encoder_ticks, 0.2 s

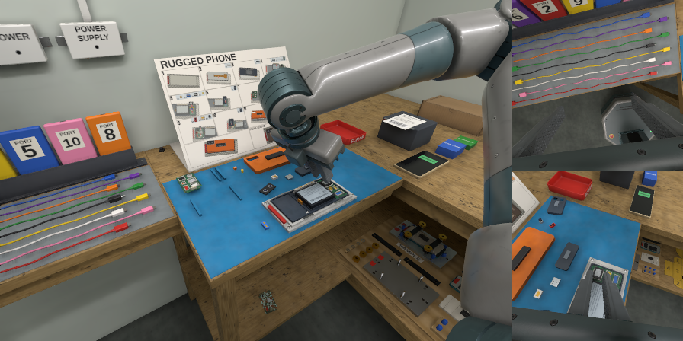R joints 133 50 -123 132 91 -105 -34, 476 -397 56, 16 -57 -81, -96 -27 0, 19. L joints 145 35 -123 92 132 -94 44, 554 249 227, 0 0 -100, 0 -100 0, 128. Torso joints 463. Base. Head -28 34. Camera 132 -42 385, 73 -39 -56, -47 -88 0
3563,2620,645,3555,3083,857,1658,19,3697,2451,646,3092,3550,983,2554,128,463,0,0,2048,1730,2435

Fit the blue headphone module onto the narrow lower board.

3583,2664,702,3601,3113,949,1472,19,3697,2451,647,3090,3550,983,2554,128,462,0,0,2048,1730,2435
